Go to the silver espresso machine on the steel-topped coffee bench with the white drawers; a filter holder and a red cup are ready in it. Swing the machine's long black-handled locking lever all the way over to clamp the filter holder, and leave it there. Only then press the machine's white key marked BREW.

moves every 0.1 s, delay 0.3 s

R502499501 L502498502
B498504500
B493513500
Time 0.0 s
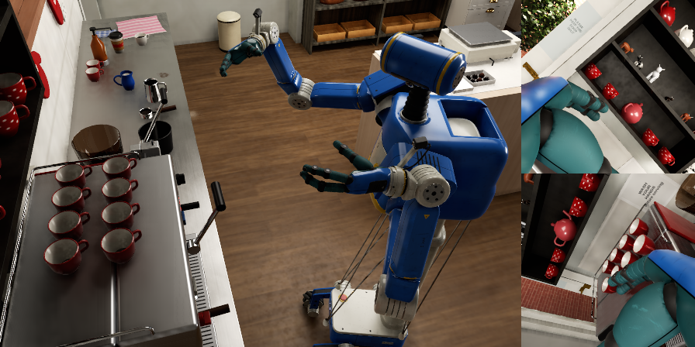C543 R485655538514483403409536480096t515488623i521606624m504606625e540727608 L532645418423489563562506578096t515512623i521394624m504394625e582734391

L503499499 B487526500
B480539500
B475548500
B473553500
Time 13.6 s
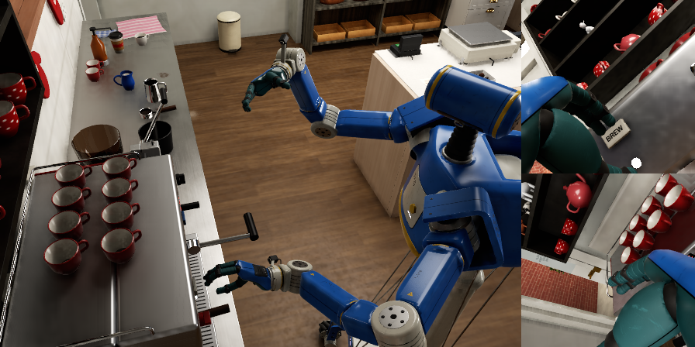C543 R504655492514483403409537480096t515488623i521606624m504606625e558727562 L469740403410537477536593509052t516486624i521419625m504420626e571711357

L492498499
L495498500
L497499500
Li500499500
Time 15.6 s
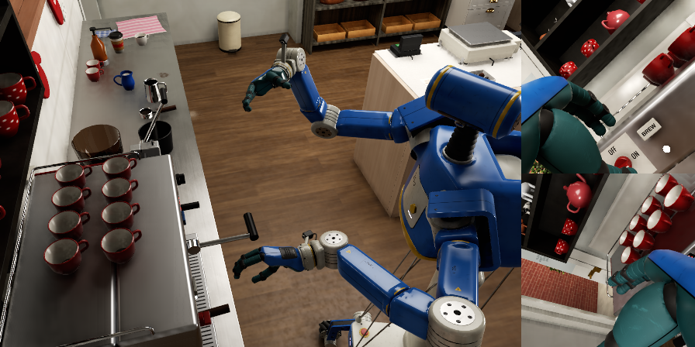C543 R504655493514483403409537480096t515488623i521606624m504606625e558727562 L491725401428567482565574516052t515487624i521420625m504420626e591691347

hold
L501498501
hold
L501497501
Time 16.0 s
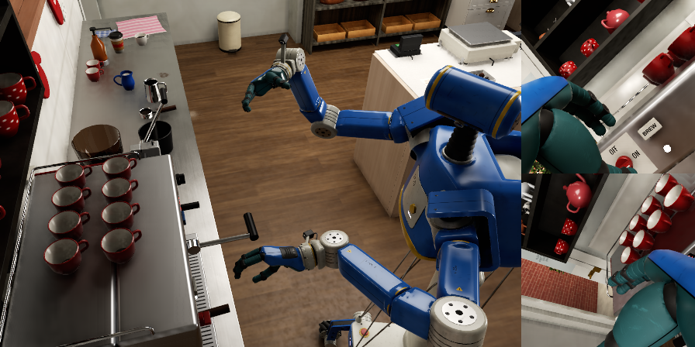C543 R504655492514483403409537480096t515488623i521606624m504606625e558727562 L491725400428567482565574516052t515487624i521420625m504420626e591691347

hold
hold
hold
hold
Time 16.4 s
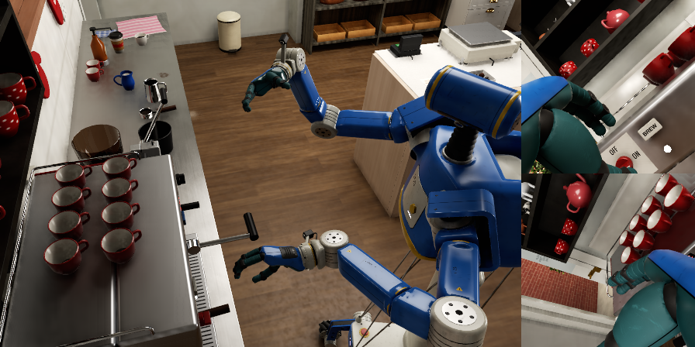C543 R504655492514483403409537480096t515488623i521606624m504606625e558727562 L491725400428567482565574516052t515487624i521420625m504420626e591691347

hold
hold
hold
hold
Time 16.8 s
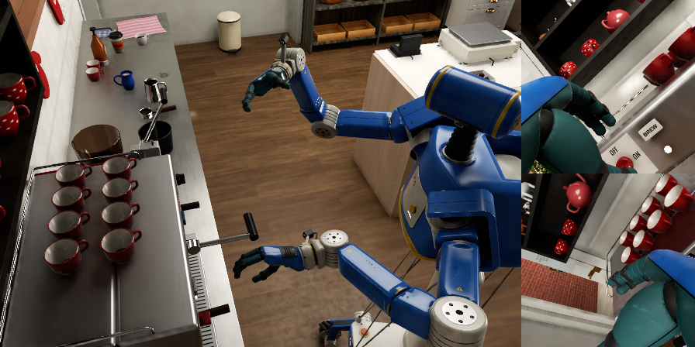C543 R504655492514483403409537480096t515488623i521606624m504606625e558727562 L491724400428567482565574516052t515487624i521420625m504420626e591691347

hold
hold
hold
hold
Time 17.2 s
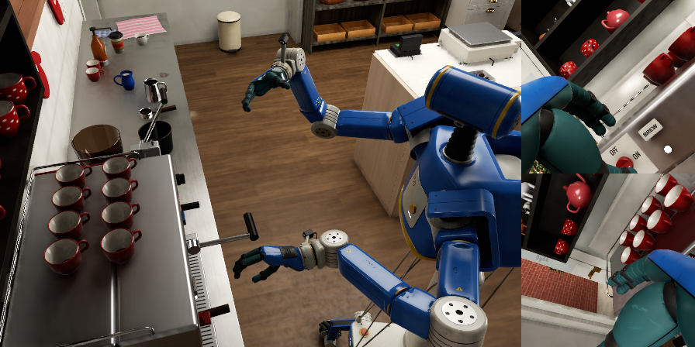C543 R504655492514483403409537480096t515488623i521606624m504606625e558727562 L491724400428567482565574516052t515487624i521420625m504420626e591691347

hold
hold
hold
hold
